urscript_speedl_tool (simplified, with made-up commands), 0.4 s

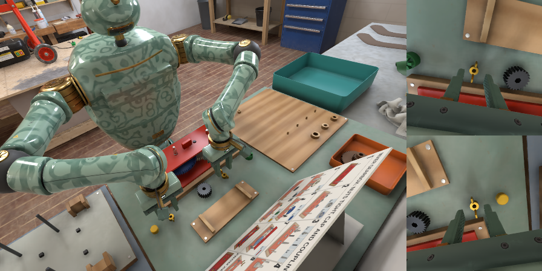R -170 550 306, 0 100 1, -82 1 -57, 36. L 0 550 444, 0 100 0, -80 0 -60, 36. Base. Camera 585, -8 66 74, 99 12 0

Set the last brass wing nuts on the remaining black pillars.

right: speedl(in_tool([0.005, 0.000, 0.049, -0.02, 0.01, -0.02]), a=5)
right: rq_move(172)
left: speedl(in_tool([0.001, -0.002, 0.051, 0.00, 0.00, -0.02]), a=5)
left: rq_move(171)
set_base([0.000, 0.000, 0.000])
